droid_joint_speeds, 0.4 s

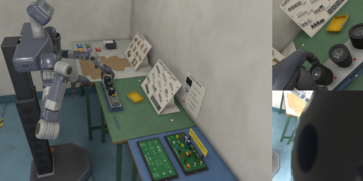R joints 98 64 -31 141 125 -108 0, 211 -231 367, 0 0 -100, 68 73 1, 96, tips 15 -12 123, 21 106 124, 4 106 125, -13 107 122, -28 104 102. L joints 82 52 -98 96 46 -51 8, 483 308 86, -1 0 -100, -98 19 1, 66, tips 15 -6 125, 24 -87 125, 6 -87 126, -10 -40 62, -21 -39 57. Torso joints 659. Base. Camera 161 -1283 1106, 29 77 -57, 95 -31 7

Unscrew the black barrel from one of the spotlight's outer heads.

[0.00, 0.00, 0.00, 0.00, 0.00, 0.00, 0.00, 0.00, 0.000, 0.000, 0.000, 0.000, 0.000, 0.000, 0.000, 0.000, 0.000, 0.000, 0.000, 0.000, 0.000, 0.000, 0.000, -0.34, 0.33, 0.16, -0.66, 1.73, -0.26, -2.43, 0.32, 0.000, 0.000, 0.000, 0.000, 0.000, 0.000, 0.000, 0.000, 0.000, 0.000, 0.000, 0.007, 0.000, 0.000, 0.000, 0.000, 0.000, 0.000, 0.000]
